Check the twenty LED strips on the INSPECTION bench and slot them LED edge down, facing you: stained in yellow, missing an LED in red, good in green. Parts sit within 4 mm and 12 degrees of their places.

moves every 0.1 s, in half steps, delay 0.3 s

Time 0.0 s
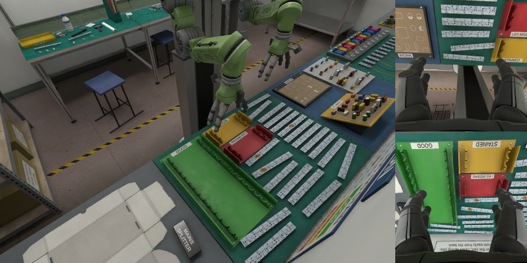C548 R523635385500600500578500563126t518426647i518574647m482574647r482426647e490594451 L583635458500600500422500437126t518574647i518426647m482426647r482574647e561593529

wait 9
R498498501 L500500500500498500500t500499500i500501500m500501500r500499500
R492498495500502500500 L506498494500488500500t500494500i500506500m500506500r500494500
R487496489500506500500 L514498489500474500500t500488500i500512500m500512500r500488500
R481496484500510500500 L524498478500454500500t500488500i500512500m500512500r500488500
R475494478500512500500 L533498470500436500500t500491500i500511500m500511500r500489500
R465494474500514500500 L541498468500426500500t500494500i500511500m500511500r500489500e513502457
R456492471498518501500 L545498470500422500500t500495500i500511500m500511500r500489500
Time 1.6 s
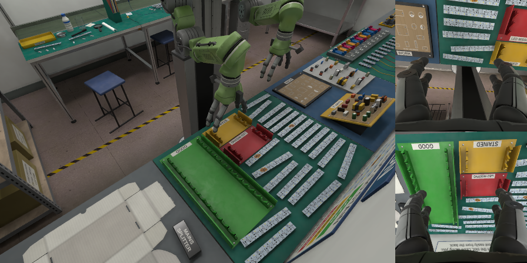C548 R521635384500600500579500562126t518426647i518574647m482574647r482426647e490594450 L584635457500600500428500430120t518568647i518432647m482432647r482568647e562593527

R447492471498522501500 L551498476499422498500t500495500i500511500m500511500r500489500
R439492474500524500500 L552498482499420498500t500494500i500511498m500511498r500489498
R434492477500524500500e498488492 L556498489499420498500t500492500i500511494m500511494r500489494
R432494481498526501500e497488495 L562498497502422499500t500492500i500512489m500512489r500488489
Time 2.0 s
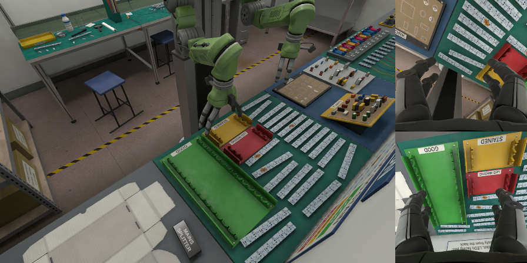C548 R515633378500600500585500553126t518426647i518574647m482574647r482426647e490593448 L592634450499600500470500405095t518557647i518446647m482446647r482554647e564594518

R430494484498526501500 L568500512500422500500t500491498i500513486m500513486r500487486
R429494487498526501500 L574500525499422498500t500491494i500511489m500511489r500489489
R429494492499526503500 L582502541499426498500t500491491i500510494m500510494r500490494
R429496494501526502500 L586502556502432499500t500491488i500509498m500509498r500491498
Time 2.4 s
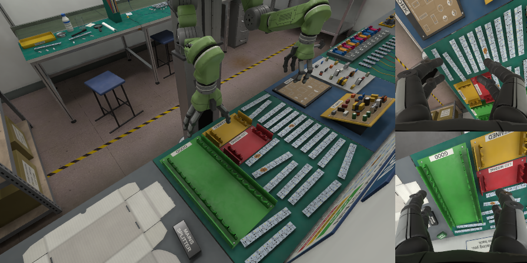C548 R503632373501600500592499540126t518426647i518574647m482574647r482426647e490591446 L602634447500600500520500402076t518550647i518459643m482459643r482541643e568597510

R430498496500524500500 L587504566502434499500t500489489i500506500m500506500r500494500
R431498498498524501500 L587502569501436497500t500490493i500504500m500504500r500496500
R433498499499522503500 L587502569501438497500t500492497
R442498501501520502500 L586502567502440499500t500492499
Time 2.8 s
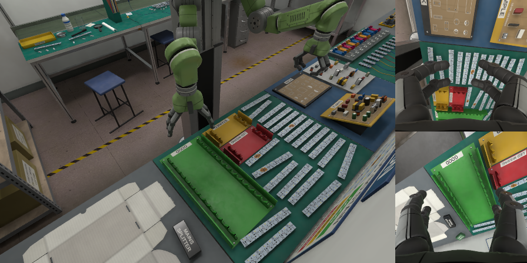C548 R487631371500600500598500519126t518426647i518574647m482574647r482426647e489591444 L621635454499600500572500431047t518537638i518474631m482474631r482526631e572598508

R452498501500516500500 L578504562502446499500t500500499i500504499m500504499r500496499
R461498501498514501500 L568502554502452499500t500498500i500501500m500501500r500499500
R468498501499510503500 L550502540501464497500t500500499i500502499m500502499r500498499
R476500503501508502500 L530500526501478497500t500497500i500499500m500499500r500501500
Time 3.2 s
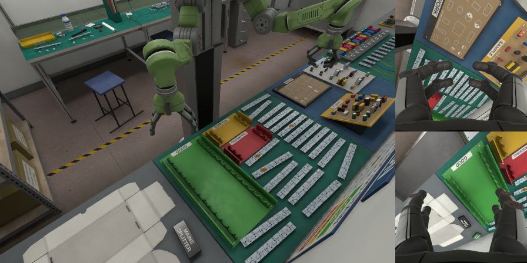C548 R473631370500600500600500503126t518426647i518574647m482574647r482426647e487591443 L639636468499600500595501470032t518525631i518478631m482478631r482522631e578599507

R486500504 L513500513501490497500
R494500501500502500500
L498498501500500500500t500499500
L498498501i500499500m500499500
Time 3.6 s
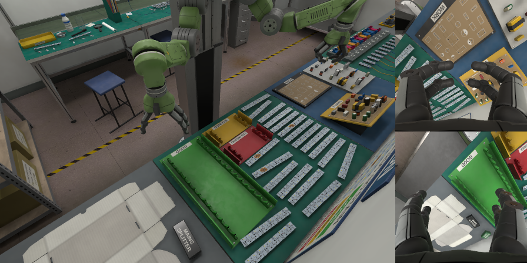C548 R467631370500600500600500496126t518426647i518574647m482574647r482426647e486591441 L650636476500600500600500495029t518524630i518480630m482480630r482521630e584600506

hold
hold
hold
R499498503
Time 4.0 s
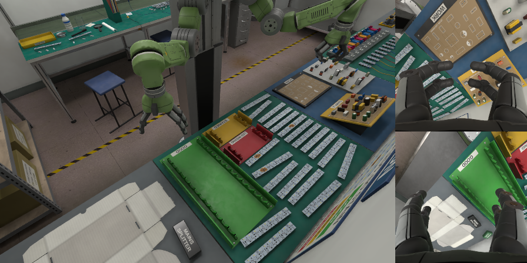C548 R466631370500600500600500494126t518426647i518574647m482574647r482426647e486591441 L651636477500600500600500498028t518522631i518478630m482478630r482521630e585600506

L497498502
R498498504
hold
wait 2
R500504500 L499504503
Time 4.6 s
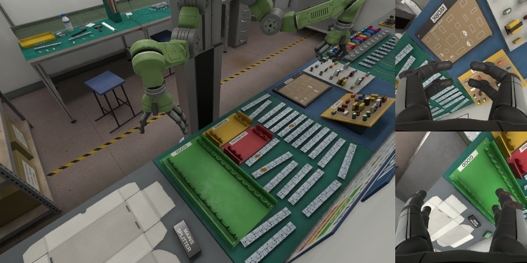C548 R466631370500600500600500494126t518426647i518574647m482574647r482426647e486590441 L651636477500600500600500498029t518522631i518478630m482478630r482521630e585600506

R500516500e500518500 L499516503e500516500
R499532503e500534500 L499532503e500532500
R499546503e501546502 L498548501e500546500
R498552501e501550502 L498552501e500552500
R498552501e500550500 L498550501e500550500
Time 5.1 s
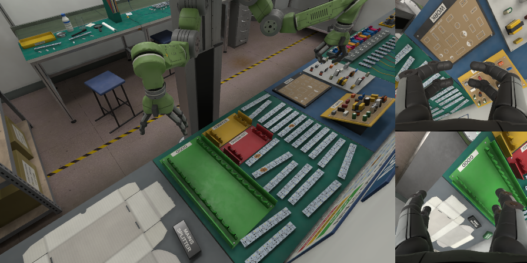C548 R466634370500600500600500494126t518426647i518574647m482574647r482426647e486592441 L651638477500600500600500498029t518522631i518478630m482478630r482521630e585601506

R498544501e500546500 L499544503e500546500
R499540503e500544500 L499542503e500544500
R499532503e500538500 L499534503e502538499
R499518503e500524500 L498518501e502524499
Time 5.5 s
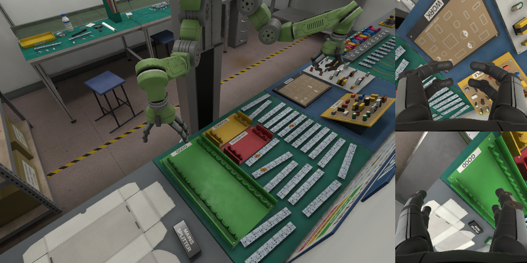C548 R466644370500600500600500494126t518426647i518574647m482574647r482426647e486602442 L651649477500600500600500498029t518522631i518478630m482478630r482521630e584611506

R498504501
hold
hold
hold
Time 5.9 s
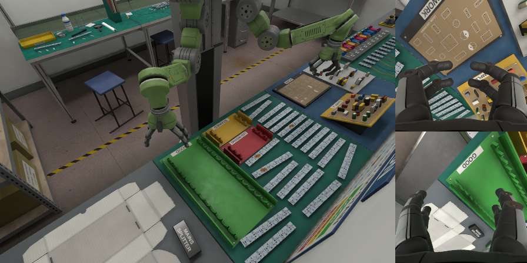C548 R466650370500600500600500494126t518426647i518574647m482574647r482426647e486609441 L651655477500600500600500498029t518522631i518478630m482478630r482521630e585619506

hold
B501499496
B504498487
B507495476
B510493465
B512491454
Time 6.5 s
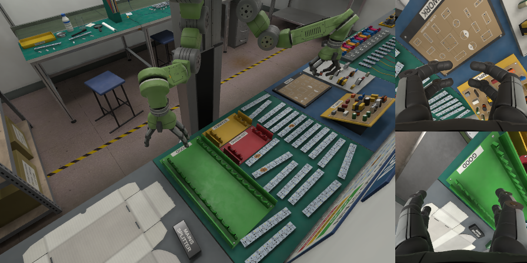C548 R466650370500600500600500494126t518426647i518574647m482574647r482426647e486609441 L651655477500600500600500498029t518522631i518478630m482478630r482521630e585619506

B515489445
B517487436
B519486430
B520485424
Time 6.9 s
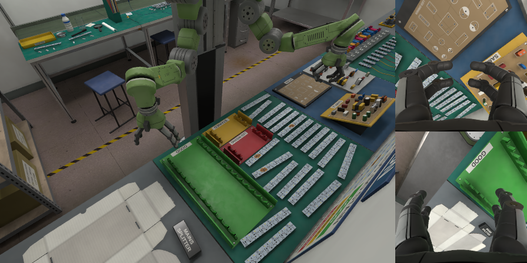C548 R454650371500600500599500485126t518426647i518574647m482574647r482426647e481609440 L648655460500600500599500488029t518522631i518478630m482478630r482521630e585619495

B521483421
B521482417
B521483416
B522483417
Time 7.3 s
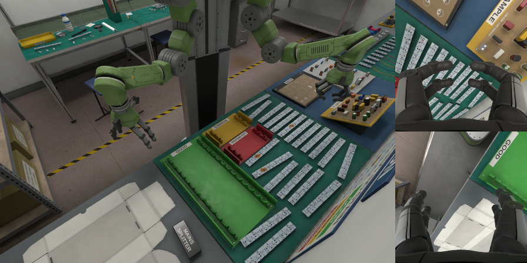C548 R431650376500600500594500466126t518426647i518574647m482574647r482426647e470609438 L638655424500600500595500469029t518522631i518478630m482478630r482521630e583619472

B522483419
B521484422
B518486428
B517487435
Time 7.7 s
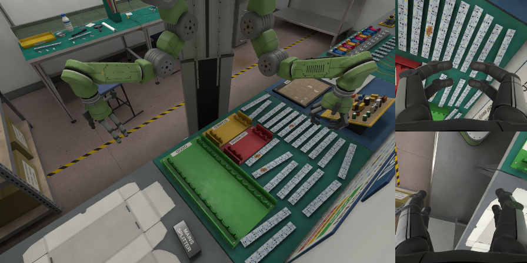C548 R406650386500600500585500447126t518426647i518574647m482574647r482426647e456609439 L619655390500600500587500450029t518522631i518478630m482478630r482521630e574619445

B515488443
B513490451
B510492461
B508495472
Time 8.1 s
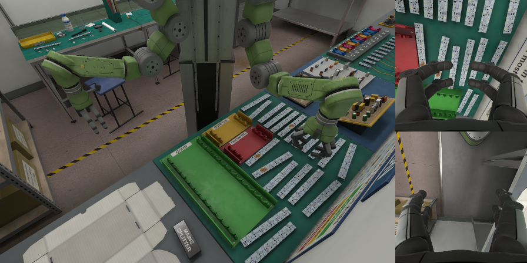C548 R384650402500600500571500430126t518426647i518574647m482574647r482426647e445609443 L593655359500600500574500432029t518522631i518478630m482478630r482521630e561619424

B505497483
hold
hold
hold
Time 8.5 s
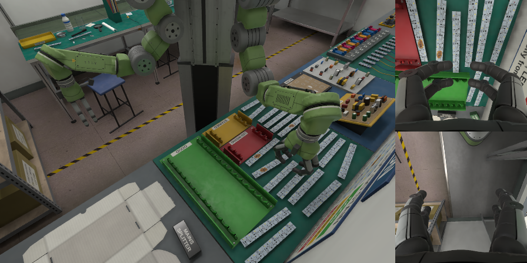C548 R371650415500600500561500420126t518426647i518574647m482574647r482426647e439609446 L572655343500600500563500423029t518522631i518478630m482478630r482521630e552619413

hold
hold
hold
L495508491500502500500
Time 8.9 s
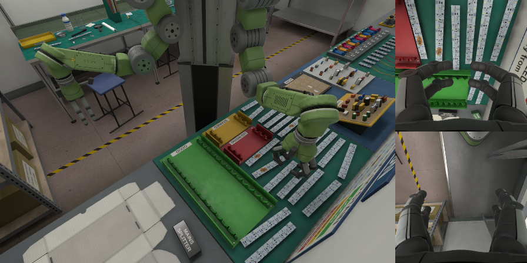C548 R371650416500600500560500420126t518426647i518574647m482574647r482426647e438609446 L571655342500600500563500422029t518522631i518478630m482478630r482521630e551619412

L491518482
L484534465500506500500e500506477
L477546451500508500500
L469558434498510501500
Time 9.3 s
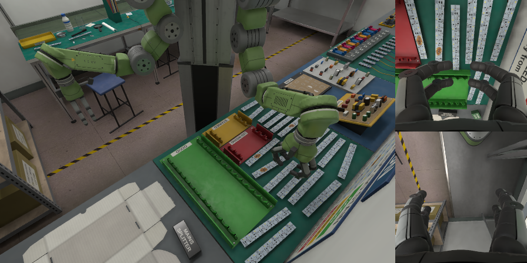C548 R371650416500600500560500420126t518426647i518574647m482574647r482426647e438609446 L571655342500600500562500422029t518522631i518478630m482478630r482521630e551619411

L463564424497512499500
L461562421497512499500
L461552421497510499500
L464538426
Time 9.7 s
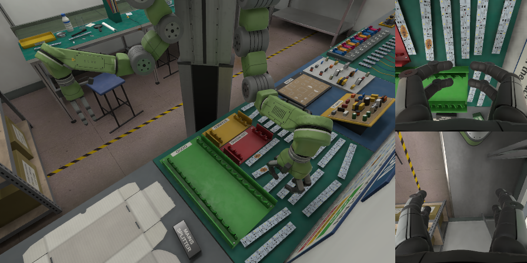C548 R371650416500600500560500420126t518426647i518574647m482574647r482426647e438609446 L567663334500600501559501419029t518522631i518478630m482478630r482521630e551620404

L466526434497504502500
L476512449
L483504464497502499500
L492498484
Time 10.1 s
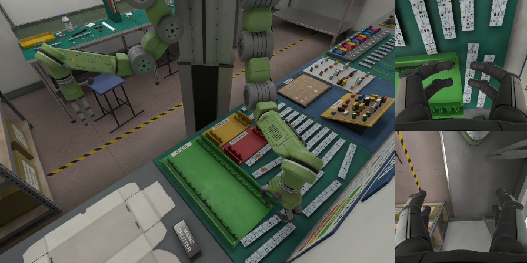C548 R371650415500600500560500420126t518426647i518574647m482574647r482426647e438609446 L558676315500600501552501415029t518522631i518478630m482478630r482521630e550618391

L498498497
L501498502498500501500
hold
hold
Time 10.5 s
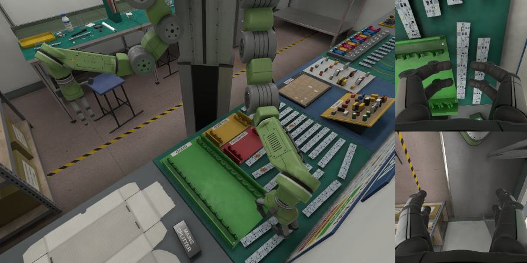C548 R371650416500600500560500420126t518426647i518574647m482574647r482426647e438609446 L554678307500600501551500414029t518522631i518478630m482478630r482521630e549615384

L496508498
L492520495
L492532495
L495540499498502501500
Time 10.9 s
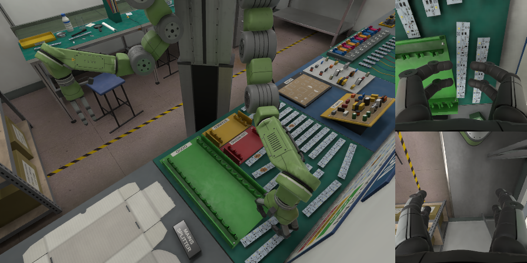C548 R371650416500600500560500420126t518426647i518574647m482574647r482426647e438609446 L554678307500600500551500414029t518522631i518478630m482478630r482521630e549615384

L497536499
L500528500
L501512502
L501502502
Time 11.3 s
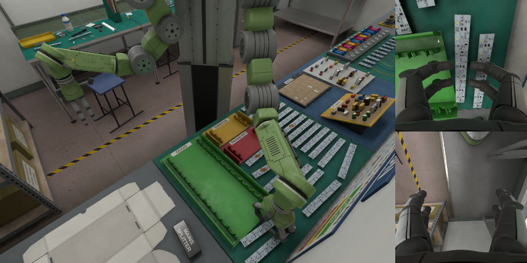C548 R371650416500600500560500420126t518426647i518574647m482574647r482426647e438609446 L553684306500600500551500414029t518522631i518478630m482478630r482521630e548614383

hold
hold
hold
hold
